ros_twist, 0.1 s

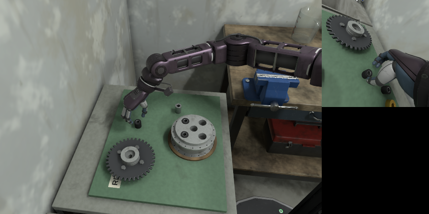R 640 -179 65, 0 0 -100, 78 62 0, 37, tips 13 15 104, 20 64 105, 5 64 105, -8 34 56, -18 33 50. Base. Camera 482 349 693, 9 -68 -73, -99 -12 -1

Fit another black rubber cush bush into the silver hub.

twist: {linear: {x: 0.000, y: 0.000, z: 0.000}, angular: {x: 0.00, y: 0.00, z: 0.00}}
gripper: {position: 0.037}
thumb: {thumb_x: 0.000, thumb_y: 0.000, thumb_z: 0.000}
index: {index_x: 0.000, index_y: 0.000, index_z: 0.000}
middle: {middle_x: 0.000, middle_y: 0.000, middle_z: 0.000}
ring: {ring_x: 0.000, ring_y: 0.000, ring_z: 0.000}
little: {little_x: 0.000, little_y: 0.000, little_z: 0.000}
cmd_vel: {linear: {x: 0.000, y: 0.000}, angular: {z: 0.00}}
